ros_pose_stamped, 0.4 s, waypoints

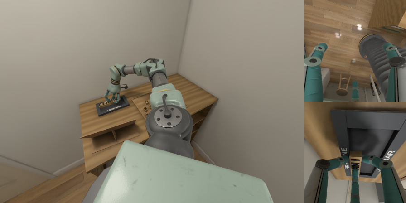R 500 -554 886, 29 22 -93, -32 94 12, 36, tips 0 -27 146, 23 15 146, -21 12 145. L 423 160 1088, 0 0 -100, 0 -100 0, 142, tips 0 82 147, 71 -41 147, -71 -41 147. Base. Head -74 43. Camera 48 -82 1413, 20 -70 -68, -96 -27 0
right_pose: {position: {x: 0.5000, y: -0.5541, z: 0.8863}, orientation: {x: -0.149, y: 0.972, z: 0.087, w: 0.161}}
right_gripper: {position: 0.0364}
right_thumb: {thumb_x: 0.0000, thumb_y: -0.0268, thumb_z: 0.1458}
right_index: {index_x: 0.0234, index_y: 0.0151, index_z: 0.1464}
right_middle: {middle_x: -0.0209, middle_y: 0.0118, middle_z: 0.1453}
left_pose: {position: {x: 0.4232, y: 0.1603, z: 1.0882}, orientation: {x: -1.000, y: 0.000, z: 0.001, w: 0.001}}
left_gripper: {position: 0.1421}
left_thumb: {thumb_x: 0.0000, thumb_y: 0.0820, thumb_z: 0.1466}
left_index: {index_x: 0.0711, index_y: -0.0411, index_z: 0.1465}
left_middle: {middle_x: -0.0711, middle_y: -0.0410, middle_z: 0.1465}
base: {forward: 0.0000, left: 0.0000, turn_left: 0.000}
head: {pan: -1.292, tilt: 0.751}

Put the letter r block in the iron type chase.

right_pose: {position: {x: 0.4921, y: -0.5542, z: 0.9132}, orientation: {x: -0.149, y: 0.972, z: 0.087, w: 0.161}}
right_gripper: {position: 0.0400}
right_thumb: {thumb_x: 0.0000, thumb_y: -0.0279, thumb_z: 0.1459}
right_index: {index_x: 0.0249, index_y: 0.0143, index_z: 0.1462}
right_middle: {middle_x: -0.0237, middle_y: 0.0143, middle_z: 0.1463}
left_pose: {position: {x: 0.4227, y: 0.1604, z: 1.0886}, orientation: {x: -1.000, y: 0.000, z: 0.000, w: 0.000}}
base: {forward: -0.0003, left: -0.0002, turn_left: 0.000}
